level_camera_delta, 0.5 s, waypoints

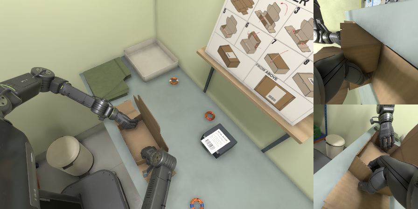R -68 834 224, -14 98 -14, -51 5 86, 21, tips 13 23 104, 18 56 105, 3 57 104, -10 59 101, -23 59 92. L -142 830 423, 59 70 40, -53 -4 85, 0, tips 13 -35 103, 18 -46 105, 4 -46 104, -10 -45 102, -23 -45 92. Base. Camera 1650, -2 84 55, 100 2 0

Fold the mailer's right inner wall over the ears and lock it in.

R520430500510502497505t500498500i500502500m500501502r499501501l500502500 L499504502501500499500t504483492i499511495m500503498r500501499l500500500 B500500500
